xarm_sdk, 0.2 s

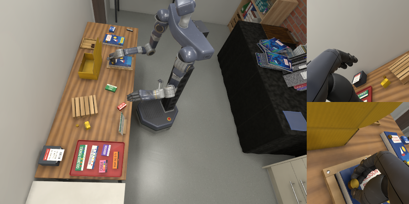R 464 -323 53, 0 0 -100, 29 -96 0, 12, tips 11 33 123, 24 60 125, 7 59 125, -10 43 56, -22 42 51. L 439 299 329, 56 -14 -82, -79 20 -57, 96, tips 15 12 123, 21 -106 124, 4 -106 125, -13 -107 122, -28 -104 102. Base. Camera 673 878 1322, -29 -45 -85, -93 34 14
right.set_servo_cartesian([464.1, -322.8, 52.7, 179.8, 0.3, 17.1])
right.set_gripper_position(102)
right.move_thumb(11.2, 33.0, 123.4)
right.move_index(23.6, 60.2, 125.0)
right.move_middle(7.2, 58.8, 125.1)
right.move_ring(-10.0, 42.6, 56.1)
right.move_little(-21.7, 41.7, 50.9)
left.set_servo_cartesian([439.2, 298.8, 329.4, -145.0, 0.1, -104.1])
left.set_gripper_position(850)
left.move_thumb(15.0, 12.0, 123.1)
left.move_index(21.1, -105.7, 124.2)
left.move_middle(4.0, -106.2, 125.3)
left.move_ring(-12.5, -106.9, 121.5)
left.move_little(-28.1, -104.4, 102.2)
base.move(0.0, 0.0, 0.0)

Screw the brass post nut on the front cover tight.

right.set_servo_cartesian([463.9, -322.4, 52.2, 180.5, 0.6, 8.6])
right.set_gripper_position(3)
right.move_thumb(23.8, 61.7, 110.4)
right.move_index(20.8, 45.4, 119.1)
right.move_middle(4.9, 44.1, 118.0)
right.move_ring(-10.1, 42.9, 55.9)
right.move_little(-21.3, 41.8, 50.7)
left.set_servo_cartesian([439.2, 298.7, 329.3, -145.0, 0.2, -104.1])
base.move(0.1, 0.0, 0.0)
